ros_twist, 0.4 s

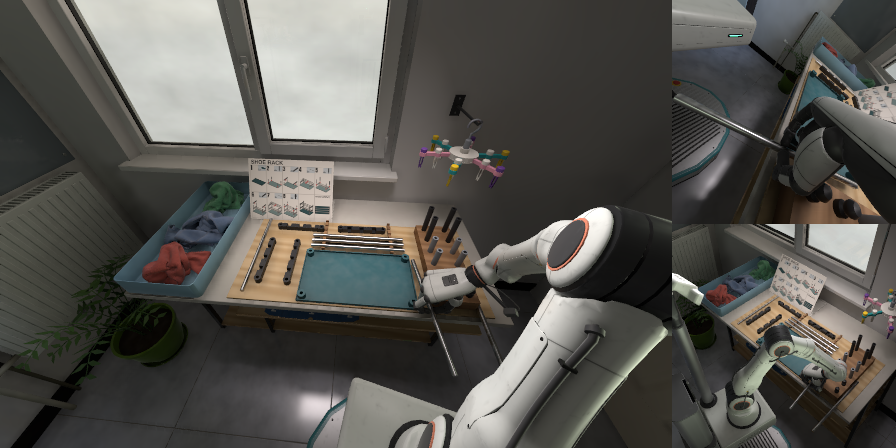R 459 -23 32, 1 0 -100, -21 98 0, 0, tips 25 52 154, 28 81 157, 9 62 91, -14 58 81, -31 59 73. Base. Camera 21 180 770, 70 22 -68, 29 -96 0

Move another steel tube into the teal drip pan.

twist: {linear: {x: 0.001, y: 0.005, z: 0.025}, angular: {x: 0.00, y: 0.00, z: 0.00}}
gripper: {position: 0.001}
thumb: {thumb_x: 0.000, thumb_y: 0.000, thumb_z: 0.000}
index: {index_x: 0.000, index_y: 0.000, index_z: 0.000}
middle: {middle_x: 0.000, middle_y: 0.006, middle_z: -0.004}
ring: {ring_x: 0.000, ring_y: 0.004, ring_z: -0.002}
little: {little_x: -0.001, little_y: 0.003, little_z: -0.001}
cmd_vel: {linear: {x: 0.000, y: 0.000}, angular: {z: 0.000}}
